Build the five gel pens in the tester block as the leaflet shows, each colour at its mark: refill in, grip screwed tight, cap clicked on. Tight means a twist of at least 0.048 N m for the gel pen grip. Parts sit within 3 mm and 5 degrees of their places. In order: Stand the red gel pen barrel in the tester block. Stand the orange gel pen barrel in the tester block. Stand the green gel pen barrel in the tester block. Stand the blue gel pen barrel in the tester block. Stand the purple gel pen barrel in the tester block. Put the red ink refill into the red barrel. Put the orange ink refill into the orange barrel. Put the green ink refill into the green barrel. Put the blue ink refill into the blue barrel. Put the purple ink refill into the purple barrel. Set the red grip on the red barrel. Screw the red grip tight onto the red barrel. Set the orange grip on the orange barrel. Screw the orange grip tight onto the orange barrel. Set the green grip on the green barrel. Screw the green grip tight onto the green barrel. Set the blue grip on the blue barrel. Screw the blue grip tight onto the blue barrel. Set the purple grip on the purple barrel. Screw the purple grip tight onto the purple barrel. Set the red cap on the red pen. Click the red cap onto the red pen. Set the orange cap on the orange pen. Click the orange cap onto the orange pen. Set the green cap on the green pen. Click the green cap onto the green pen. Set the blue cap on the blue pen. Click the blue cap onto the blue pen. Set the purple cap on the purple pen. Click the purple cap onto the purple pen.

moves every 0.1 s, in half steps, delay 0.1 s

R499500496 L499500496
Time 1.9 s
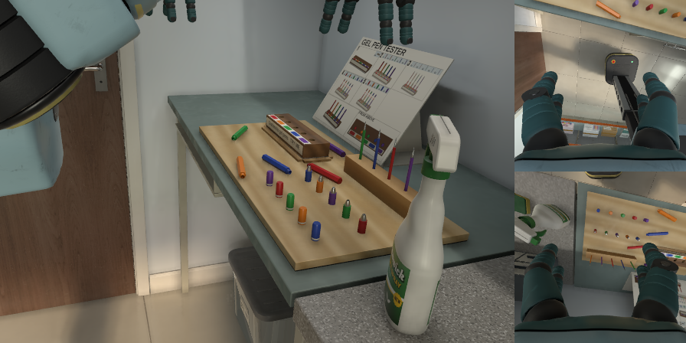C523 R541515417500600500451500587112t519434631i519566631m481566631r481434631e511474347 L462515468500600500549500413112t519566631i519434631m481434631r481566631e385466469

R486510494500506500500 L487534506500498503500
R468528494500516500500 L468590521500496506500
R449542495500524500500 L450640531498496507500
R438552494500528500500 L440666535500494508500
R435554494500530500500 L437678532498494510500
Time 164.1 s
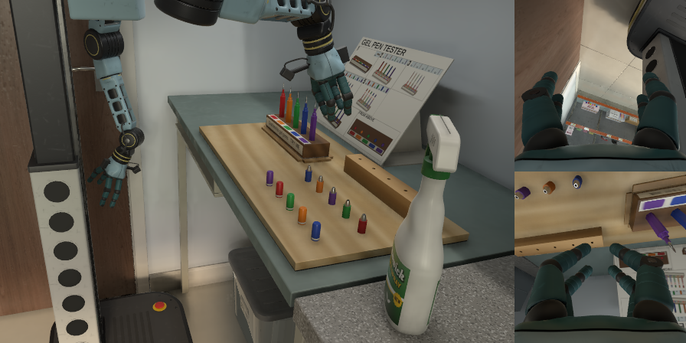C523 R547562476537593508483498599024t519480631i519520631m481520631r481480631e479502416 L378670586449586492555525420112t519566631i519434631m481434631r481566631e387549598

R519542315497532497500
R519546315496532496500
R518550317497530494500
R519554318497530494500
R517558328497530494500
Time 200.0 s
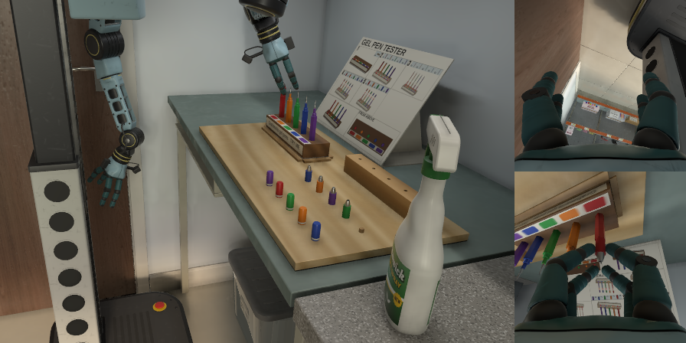C523 R527566553542591499502500600013t519486631i519515632m481509631r481491631e506503478 L378670586449586492555525420112t519566631i519434631m481434631r481566631e387549598

Rt500503499i500495498m500497498r500503498
Rt500509497i500486495m500489494r500511494
Rt500514494i500479490m500482489r500518489
Rt500515494i500478490m500480489r500519489
R497498497500504500500t500514494
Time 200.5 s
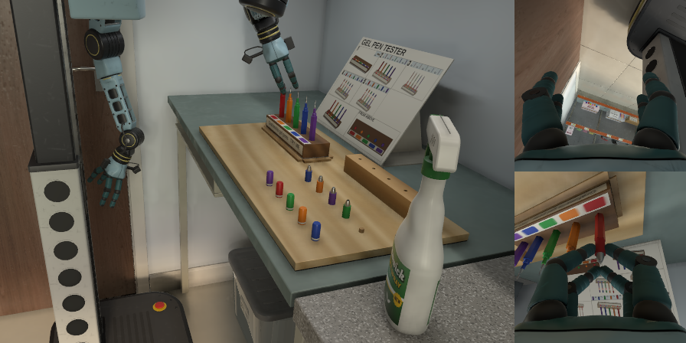C523 R527566553542591499502500600009t519488630i519513630m481505630r481495630e506503478 L378670586449586492555525420112t519566631i519434631m481434631r481566631e387549598

R497498497500520500500i500479490
R497498494500544500500
R496500493500574500500
R495500491500594500500
R493498490500596500500
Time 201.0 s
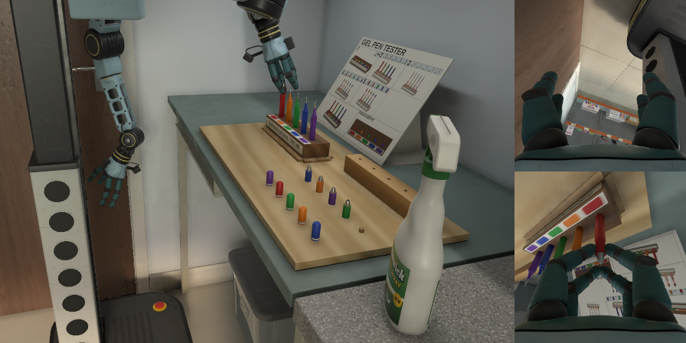C523 R527566552540591488529500596008t518488630i519512630m481505630r481495630e505505482 L378670586449586492555525420112t519566631i519434631m481434631r481566631e387549598

R492498491499586499500
R493498493499570499500e485506540
R495498494499554499500
R496498496500534500500
hold
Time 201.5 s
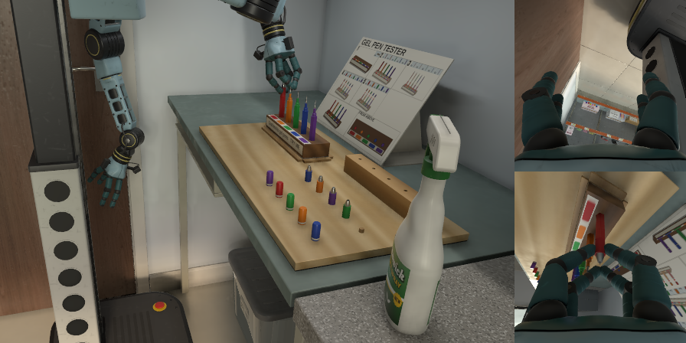C523 R526566550529591468573501568008t518488630i519512630m481505630r481495630e502507491 L378670586449586492555525420112t519566631i519434631m481434631r481566631e387549598

hold
R497498497
hold
hold
hold
hold
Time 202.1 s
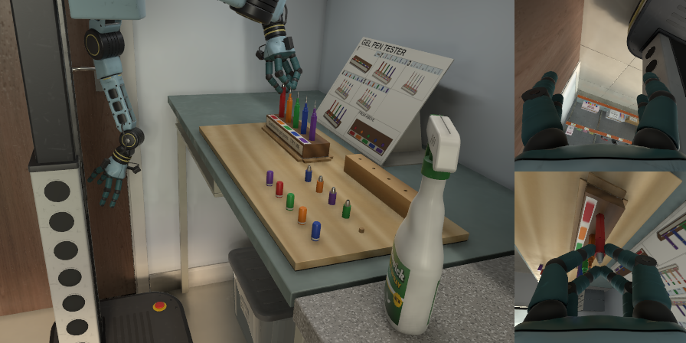C523 R526566550527591467576500565008t518488630i519512630m481505630r481495630e501508492 L378670586449586492555525420112t519566631i519434631m481434631r481566631e387549598

hold
R497498497
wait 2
Rt500507497i500490496m500490495r500510495
Rt500499500i500499500m500499500r500499500
Rt500498500i500502500m500502500r500498500
Rt500496500i500504500m500504500r500496500
Rt501494500i500506500m500510500r500491500
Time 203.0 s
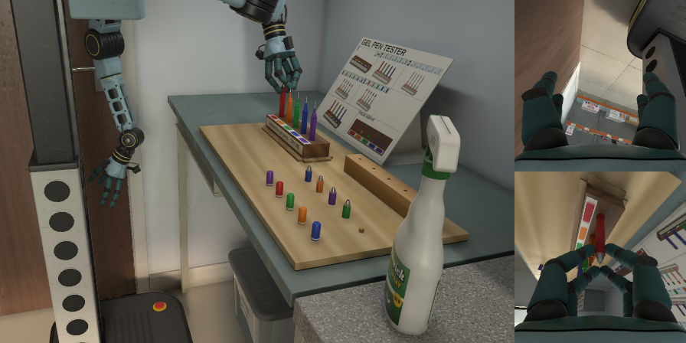C523 R526566550527591467576500565013t518485631i519515631m481507630r481492630e501507492 L377670586449586492555525420112t519566631i519434631m481434631r481566631e387549598

Ri500506500m500510500
Rt501498501i500502501m500508501r500492501
Rm500505501
Rt500501500i500499500
hold
hold
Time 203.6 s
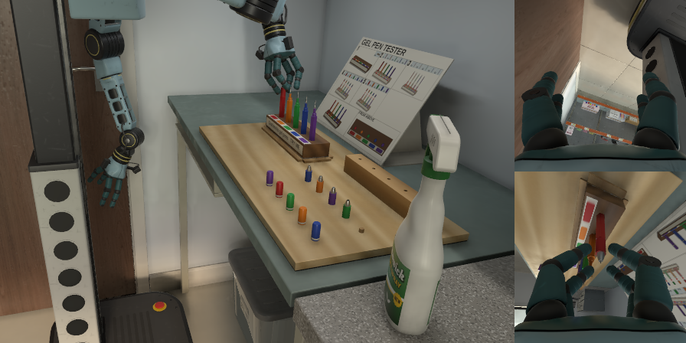C523 R526566550527591467576501564020t519482631i519518631m481518631r481482631e501508492 L378670586449586492555525420112t519566631i519434631m481434631r481566631e387549598

R499474496t500498500i500502500m500502500r500498500
R501450489
R505438452501492499500e530458446
R513444407501482501500e541442396
R521458359501474501500e539436349
R524472327501470504500e520446320
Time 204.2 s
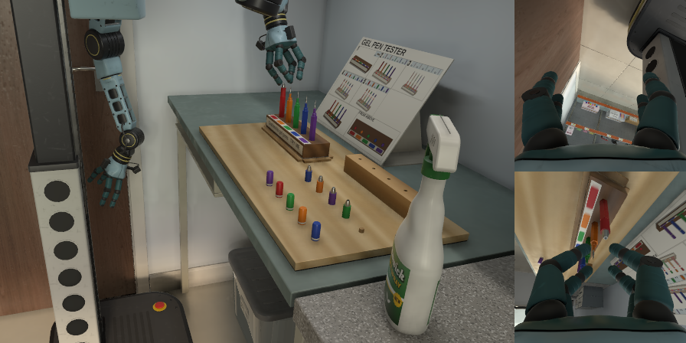C523 R527558545529591469574499568024t519480631i519520631m481520631r481480631e505502485 L377670586449586491555524420112t519566631i519434631m481434631r481566631e387549598

R525484313501468504500
R524492309500466503500
R524502309500464503500
R524510309499464501500
R525520310499466501500
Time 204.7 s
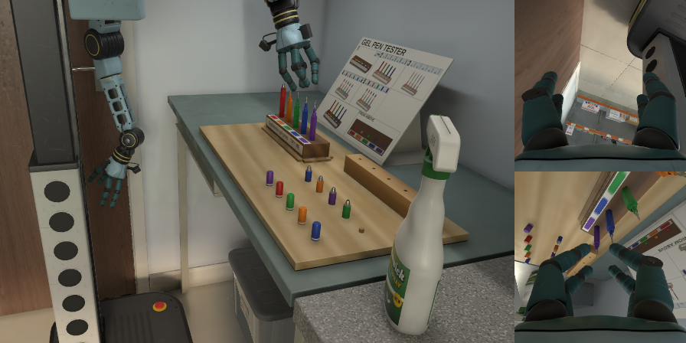C523 R533555509534591478556499583024t519480631i519520631m481520631r481480631e504494446 L378670586449586492555525420112t519566631i519434631m481434631r481566631e387549598

R525532310497466500500
R525546316497466500500
R524562324497464497500
R521588344497464497500
R515610370497466497500
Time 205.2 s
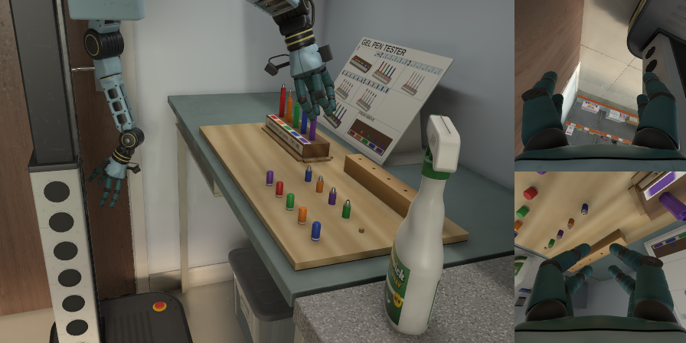C523 R540564468539592488531499595024t519480631i519520631m481520631r481480631e478490413 L378670586449586492555525420112t519566631i519434631m481434631r481566631e387549598

R509612411497474497500
R503598449499480496500
R500566479
hold
hold
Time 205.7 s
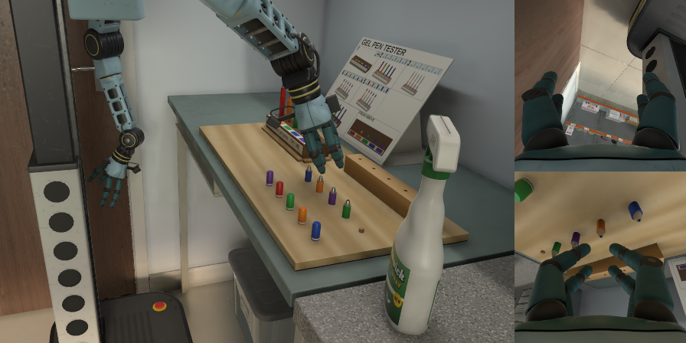C523 R542582454542591493516500599024t519480631i519520631m481520631r481480631e474491411 L378670586449586492555525420112t519566631i519434631m481434631r481566631e387549598

hold
hold
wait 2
R498500504
R500500506
hold
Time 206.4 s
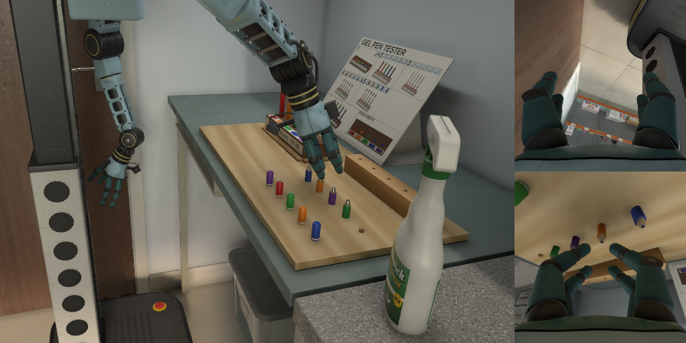C523 R542584454542590494516500599024t519480631i519520631m481520631r481480631e475492411 L378670586449586492555525420112t519566631i519434631m481434631r481566631e387549598

hold
hold
R499514501
R497530503
R497540503
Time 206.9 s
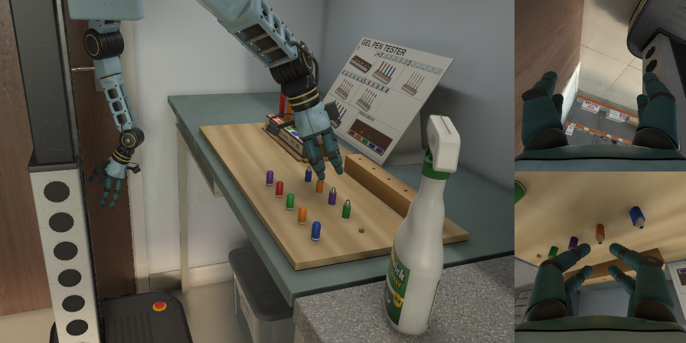C523 R542585454542590494516500599024t519480631i519520631m481520631r481480631e475492411 L378670586449586492555525420112t519566631i519434631m481434631r481566631e387549598

R499538501
R499526501
hold
hold
R497500500t500505500i500495500m500495500r500505500
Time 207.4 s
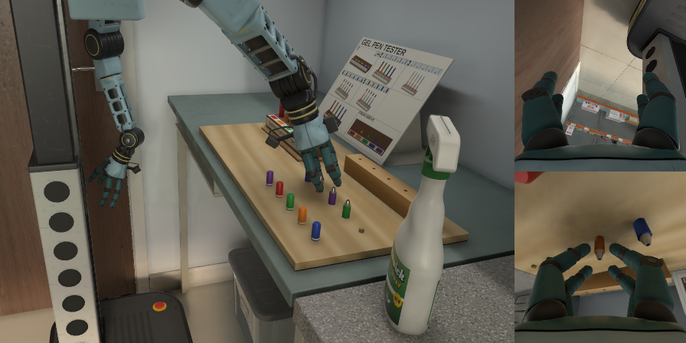C523 R542591454542591494516500599024t519480631i519520631m481520631r481480631e478495413 L378670586449586492555525420112t519566631i519434631m481434631r481566631e387549598

hold
Rt500505500i500495500m500495500
Rt500505500i500495500m500495500r500505500
Rt500505500i500495500m500495500r500505500
Rt500505500i500495500m500495500r500505500
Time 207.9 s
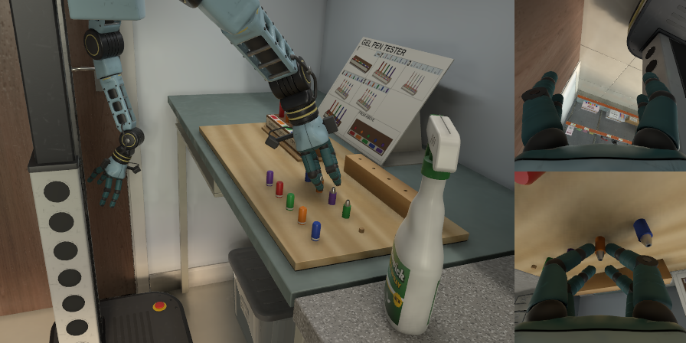C523 R542591454542590494516500599012t519486631i519514631m481514631r481486631e478495413 L378670586449586492555525420112t519566631i519434631m481434631r481566631e387549598

Rt500499500i500500499m500495500r500505500
Rt500499499i500500499m500495500r500505500
Rm500495500r500505500
Rm500495500r500505500
Rt500504499i500494498m500496498r500503498
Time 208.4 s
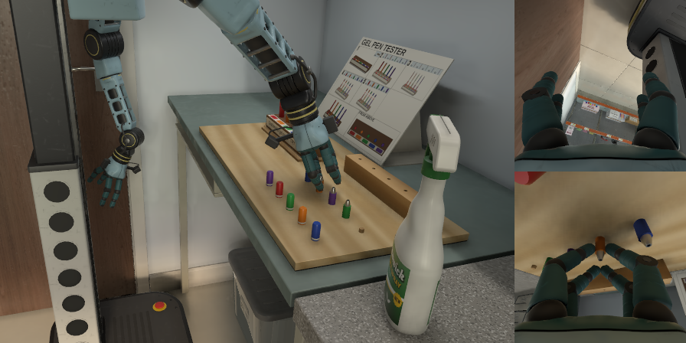C523 R542591454542590494516500599013t519486631i519515631m481507631r481493631e478495413 L378670586449586492555525420112t519566631i519434631m481434631r481566631e387549598

Rt500508497i500489496m500492495r500508495
Rt500510497i500486495m500488493r500511494
hold
Rt500508497i500487495
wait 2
R499488501
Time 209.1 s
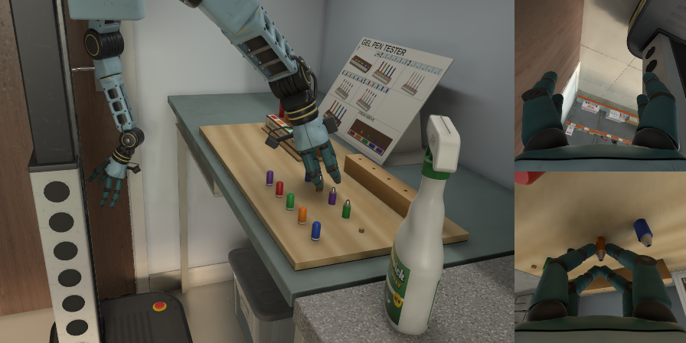C523 R542591454542590494516500599009t519488630i519513631m481505630r481494630e478495413 L378670586449586492555525420112t519566631i519434631m481434631r481566631e387549598

R498472504499496501500
R495440518498478504500
R492414539498458510500
R488400576498436513500
R485396608498422513500
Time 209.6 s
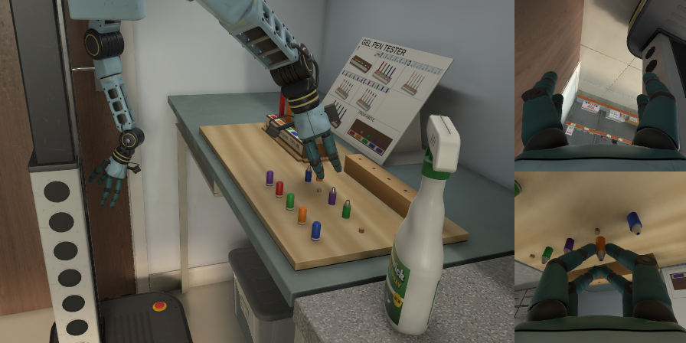C523 R542584457541591497506501600009t519488630i519513631m481505630r481494630e475492412 L378670586449586492555525420112t519566631i519434631m481434631r481566631e387549598

R480404636499412511500
R478414652501408507500e543492526
R476426662504408504500
R476434664506408500500
R474442669507408496500
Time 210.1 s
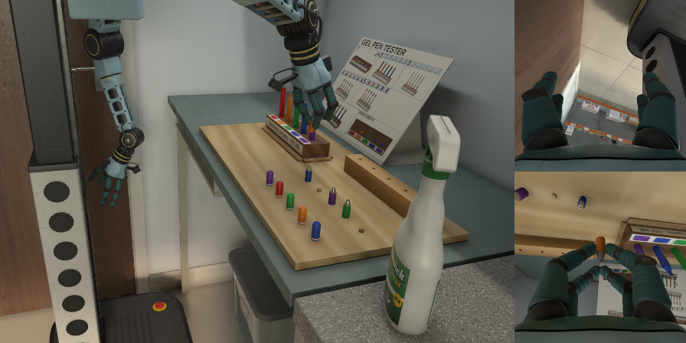C523 R538566483530594517450500587009t519488630i519513631m481505630r481494630e480490414 L378670586449586492555525420112t519566631i519434631m481434631r481566631e387549598

R474448671510410493500
R474454671512420492500e575502577
R473460673512436492500
R473468673507458493500
R472476668
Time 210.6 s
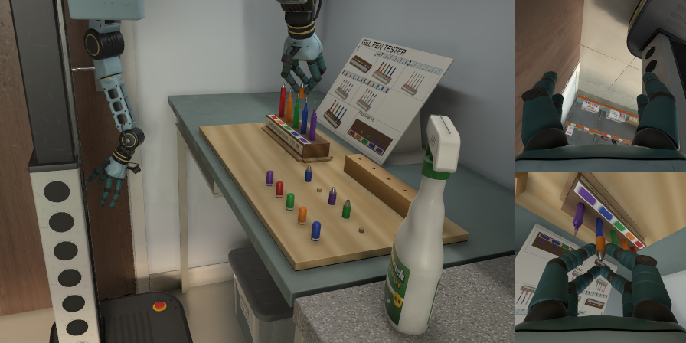C523 R533555517517591537411499545009t519488630i519513631m481505630r481494630e495491428 L378670586449586492555525420112t519566631i519434631m481434631r481566631e387549598

R476494638
R481508601
R487514557
hold
hold
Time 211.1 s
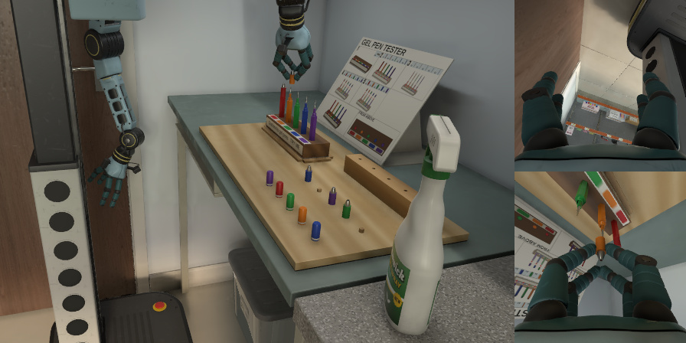C523 R529554544515591539407500536009t519488630i519513631m481505630r481494630e505493448 L378670586449586492555525420112t519566631i519434631m481434631r481566631e387549598

hold
hold
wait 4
R497498497
hold
hold
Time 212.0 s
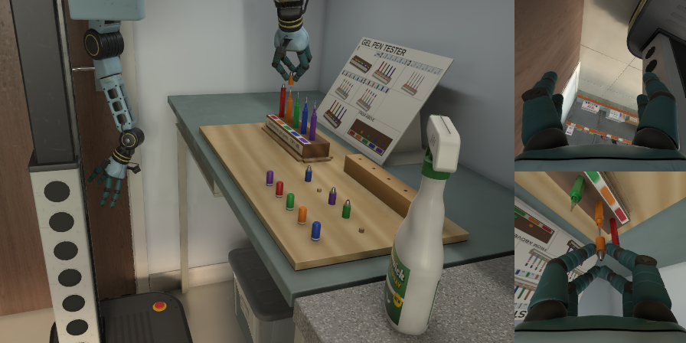C523 R529555544515590540407500536009t519488630i519513631m481505630r481494630e505494449 L378670586449586492555525420112t519566631i519434631m481434631r481566631e387549598

hold
R499510499
R500524497501500501500
R500538497
R500546497
R499544499e500512506
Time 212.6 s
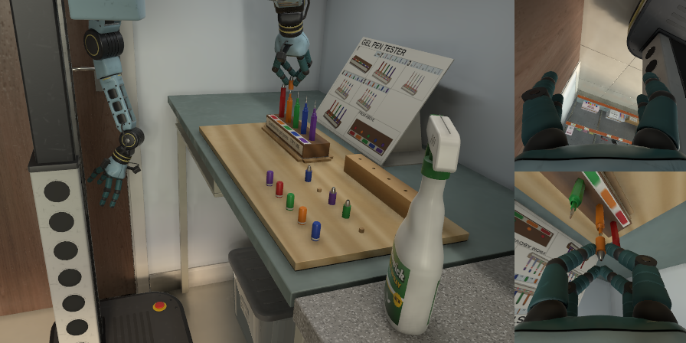C523 R529559544515590540407499536009t519488630i519513631m481505630r481494630e505495449 L378670586449586492555525420112t519566631i519434631m481434631r481566631e387549598

R497536500
R497522500
hold
hold
hold
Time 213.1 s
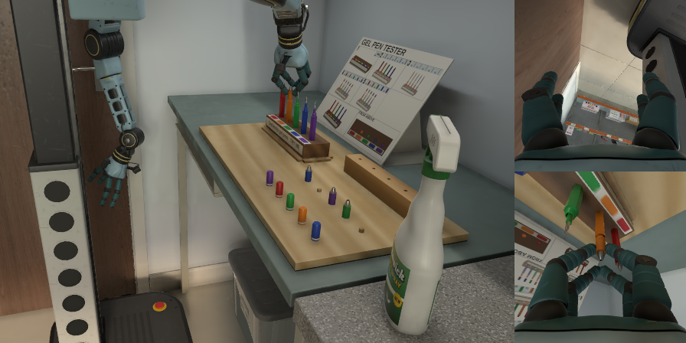C523 R529565544515590540407499536009t519488630i519513631m481505630r481494630e505497449 L378670586449586492555525420112t519566631i519434631m481434631r481566631e387549598

hold
R500500497499526499500
R502500496499558499500
R505500493499598499500
R506500492499626499500
R506500489499646499500
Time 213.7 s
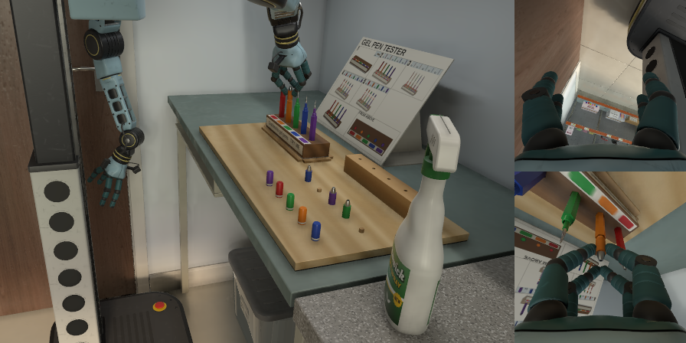C523 R530565543524591534419500559009t518488630i519513631m481505630r481494630e505498451 L378670586449586492555525420112t519566631i519434631m481434631r481566631e387549598

R505500488500656497500e508530587
R502500487500660497500e505530598
R498500486500660497500e499532603
R494500487500660497500e492534604
R489500488499660499500e485532600
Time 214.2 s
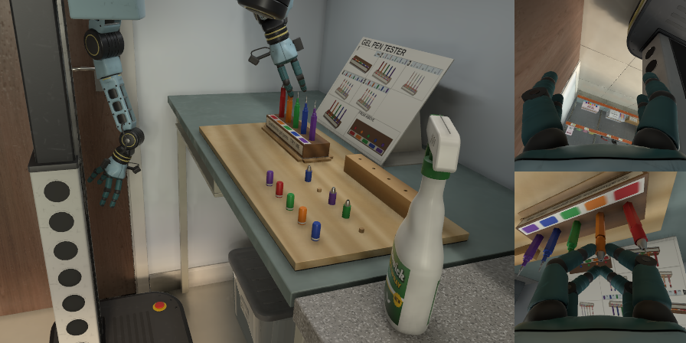C523 R532565540541591496511500599009t518488630i519513631m481505630r481494630e506504467 L378670586450586492555525420112t519566631i519434631m481434631r481566631e387549598

R486500488497660497500e483522594
R483502491497658500500e490490587
R482500492497658500500e495472575
R483498496499658499500e497466559
R486498499499658499500e494484544
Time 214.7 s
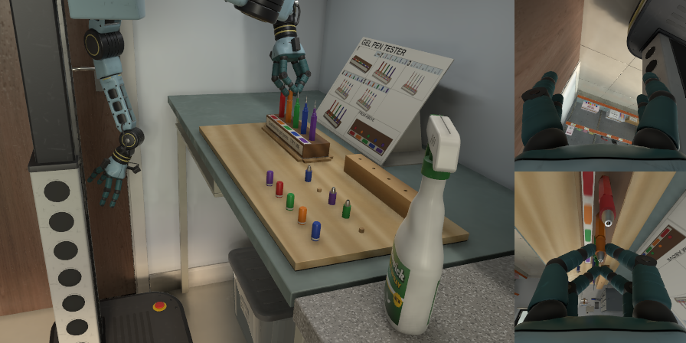C523 R529565538514591461594500534008t518488630i519513631m481505630r481494630e504506485 L377670586449586492555525420112t519566631i519434631m481434631r481566631e387549598

R486500502500658500500e493500522
R486500505500658500500
R487500506500658500500
R490500509500658500500
R492500510500654500500e505528434
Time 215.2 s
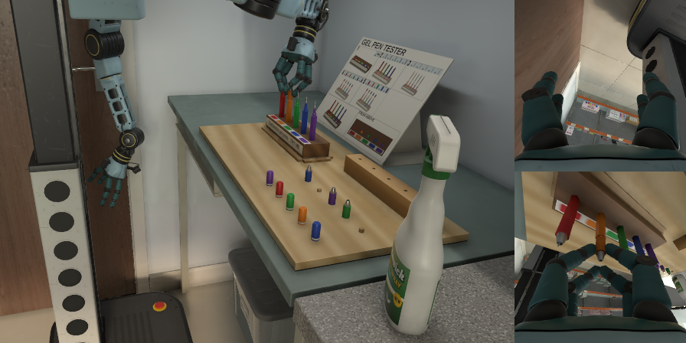C523 R525565539471591470572500430009t518488630i519513631m481505630r481494630e503505489 L378670586449586492555525420112t519566631i519434631m481434631r481566631e387549598

R497500508500632503500
R498500504500598503500t500505498i500490496m500492496r500508496
R500500500501538501500t500502500i500497499m500497499r500503499
R499500496500480500500t500499500i500501500m500501500r500499500
R499500493500424500500t500497500i500503500m500503500r500497500
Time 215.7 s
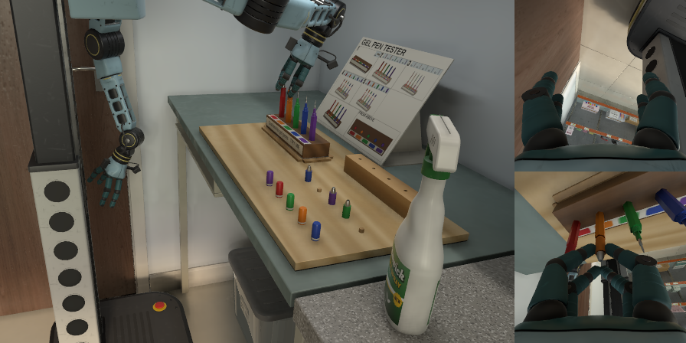C523 R524565541458591500498500400009t518488631i519513631m481506630r481494630e504510478 L377670586449586492555525420112t519566631i519434631m481434631r481566631e387549598

R503500492500388500500t500495500i500505500m500505500r500495500
R506498492500368500500t500494500i500506500m500510500r500491500
R507496493500358500500t500497500i500503500
R507496493500356500500i500501500r500494500e497472535
R507496493500354500500i500499500m500503500e503474516
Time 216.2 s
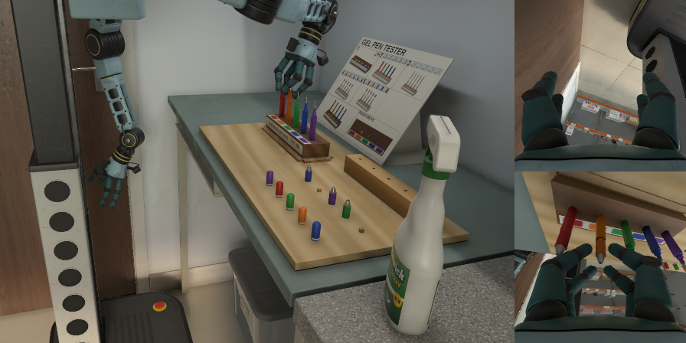C523 R525565539467591473564500423021t518481631i519519631m481514631r481486631e503506489 L378670586449586492555525420112t519566631i519434631m481434631r481566631e387549598

R507498493500356500500e509478495
R509500495499356499500e512480478
R507500496499356499500m500501500e516478467
R506500500499356501500
R504498502499356501500
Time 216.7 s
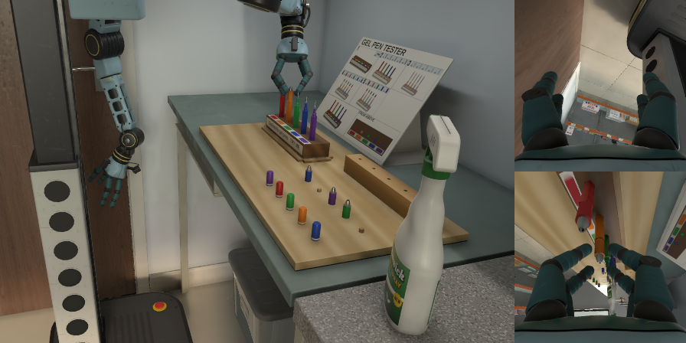C523 R528565538507591458599499514020t518482631i519518631m481517631r481483630e505502488 L377670586449586492555525420112t519566631i519434631m481434631r481566631e387549598

R504498502499356501500
R503498503500356500500e516470426
R501500504500356500500
R500500506500358500500
R498498507499358501500e503468411
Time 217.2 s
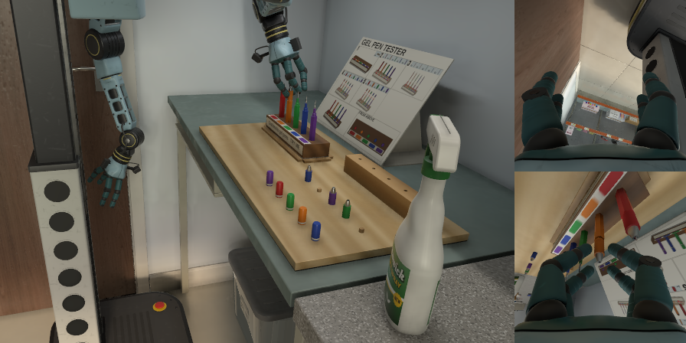C523 R530565540539591484539499592020t518482631i519518631m481518631r481483630e508496475 L378670586449586492555525420112t519566631i519434631m481434631r481566631e387549598

R497498508499356501500
R497498508500356500500
R495498510500356500500e491472427
R495498510503360500500e490476441
R497496508503382500500e493478463
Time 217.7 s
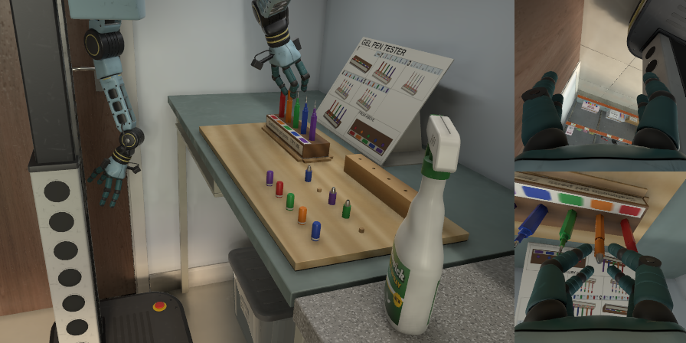C523 R530566543534591523443501582020t518482631i519518631m481518631r481483630e508491458 L377670586449586492555525420112t519566631i519434631m481434631r481566631e387549598

R498496507504410499500t500504500i500495500m500496500r500504500
R498496504503446500500
R499496501501476499500t500504500i500495500m500496500
R499498501500494500500t500504500i500495500m500496500r500504500
Rt500499500i500499500m500496500
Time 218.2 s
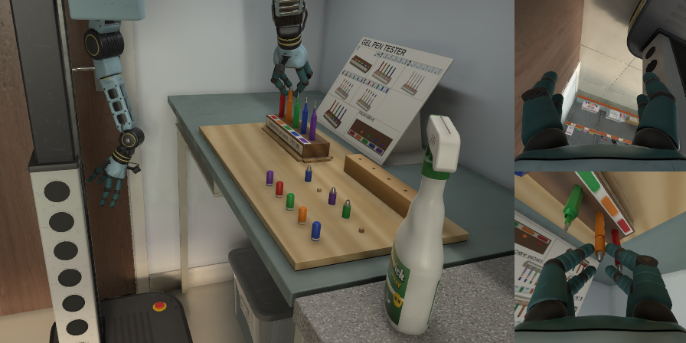C523 R529565544515591540407500536013t518485631i519514631m481515631r481486630e507488453 L378670586449586492555525420112t519566631i519434631m481434631r481566631e387549598

Rt500499500m500496500r500504500
Rm500496501r500504501
Rm500496501
Rm500495500r500504500
R500498497500514500500i500499500
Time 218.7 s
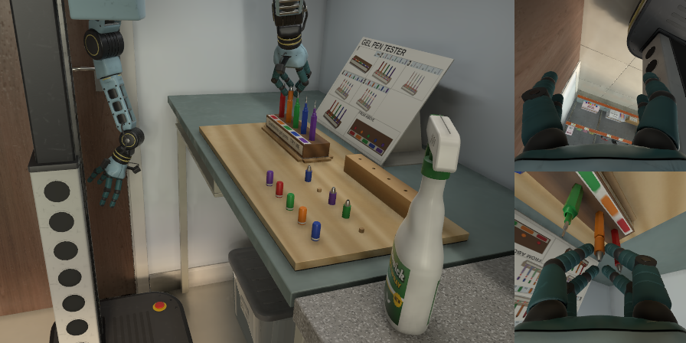C523 R529565545515591539407500536013t518484631i519514631m481509631r481491631e507488453 L378670586449586492555525420112t519566631i519434631m481434631r481566631e387549598

R500498494500540500500t500504499i500493498m500495498r500505498
R502500493500576500500t500507497i500489495m500491495r500509495
R503500492500612500500t500509497i500486494m500488494r500512494
R505500490500638500500t500508497m500489494
R505498490501652499500t500508497e510522577
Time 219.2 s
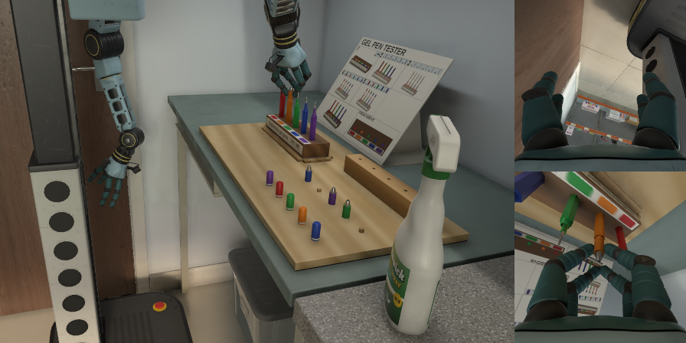C523 R530565543527591531424500565009t518486631i519511631m481506630r481494630e508489455 L378670586449586492555525420112t519566631i519434631m481434631r481566631e387549598

R505498488500658497500e508524592
R501498486500660497500e503526599
R495498486499660496500
R491498487497660497500
R488498487499658499500
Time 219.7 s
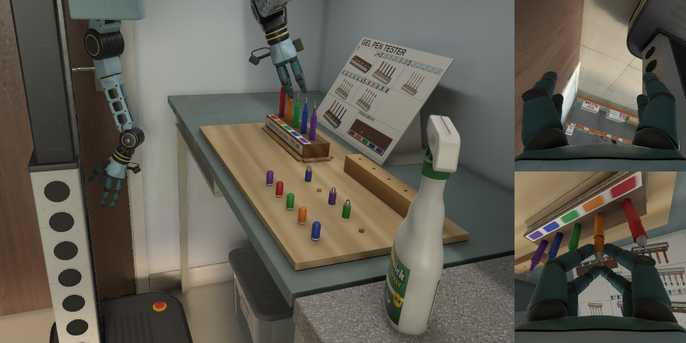C523 R532565540540591491522499597009t518486630i519511631m481505630r481494630e509494472 L378670586449586492555525420112t519566631i519434631m481434631r481566631e387549598

R485498489499658499500e481532577
R483498491500658500500e481526568
R483498493499658499500
R480500496500658500500
R482500500500656500500
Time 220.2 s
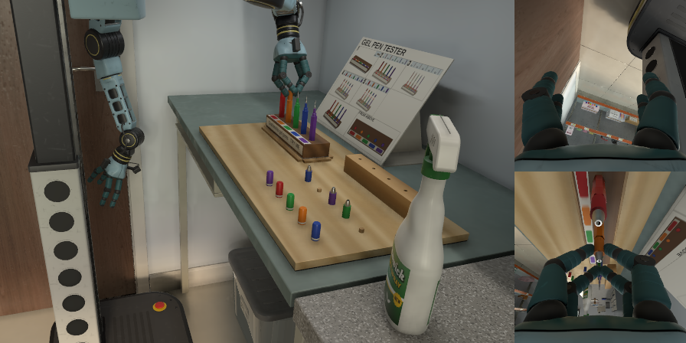C523 R529565538509591459598500522009t518486630i519511631m481505630r481494630e505501487 L378670586449586492555525420112t519566631i519434631m481434631r481566631e387549598

R483500502500656500500
R486500505499656501500e496518493
R487500506499658501500e503520468
R491500508500658500500e507526442
R494498508500644500500e505528428
